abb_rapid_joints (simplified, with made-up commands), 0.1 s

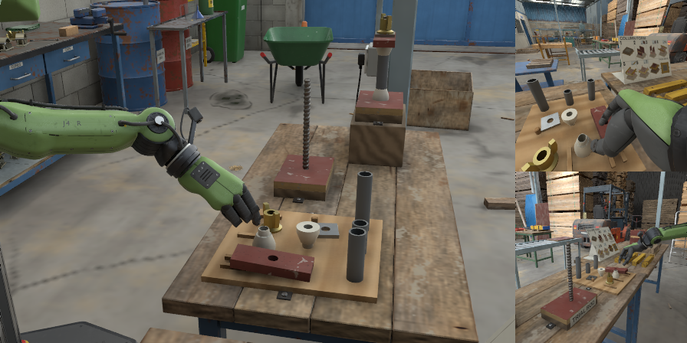R joints -18 41 102 -49 104, 442 -424 85, 49 21 -85, 38 -92 0, 17, tips 15 24 124, 15 69 125, 6 44 74, -10 40 66. Torso joints 810. Base. Camera 194 -1274 530, 28 88 -38, 95 -31 -1
MoveAbsJ [-18.0,40.9,102.1,-48.8,104.1], v10, fine, tool0;
g_MoveTo 17.3;
Set_thumb [14.7,24.0,124.5];
Set_index [15.1,69.1,125.4];
Set_middle [6.2,43.5,74.4];
Set_ring [-10.2,40.2,66.0];
Set_torso [810.0];
Set_base [0.0,0.0,0.0];

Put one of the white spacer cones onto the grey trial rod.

MoveAbsJ [-13.4,35.7,96.0,-45.1,96.9], v300, fine, tool0;
Set_thumb [14.7,23.7,124.5];
Set_index [14.8,69.5,125.4];
Set_middle [6.1,43.5,74.5];
Set_ring [-10.2,40.2,66.1];
Set_base [-0.1,0.0,0.0];
